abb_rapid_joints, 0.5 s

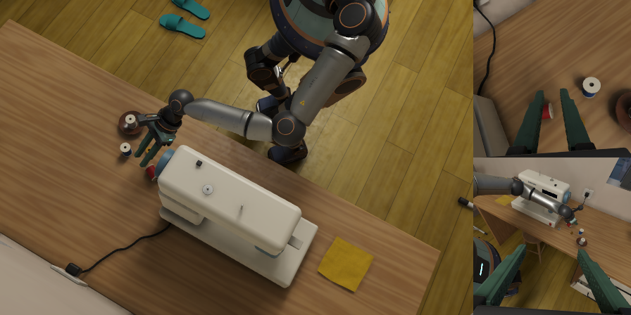R joints 79 49 -29 129 -70 82 11, 318 -73 1228, 23 77 -59, 96 -27 3, 80. L joints 58 42 -73 79 -153 64 65, 624 338 834, 60 30 -74, 32 -94 -12, 24. Torso joints 353. Camera 523 823 2090, -12 -33 -94, -98 21 6
T_ROB_R: MoveAbsJ [79.0,48.5,-28.7,129.5,-70.1,81.9,10.6], vmax, fine, tool0;
T_ROB_R: g_MoveTo 80.0;
T_ROB_L: MoveAbsJ [57.8,42.1,-73.5,78.8,-153.0,63.8,64.9], vmax, fine, tool0;
T_ROB_L: g_MoveTo 24.4;
Set_torso [353.3];

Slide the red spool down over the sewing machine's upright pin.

T_ROB_L: MoveAbsJ [62.9,42.2,-76.5,74.4,-138.5,63.5,37.6], vmax, fine, tool0;
T_ROB_L: g_MoveTo 40.0;
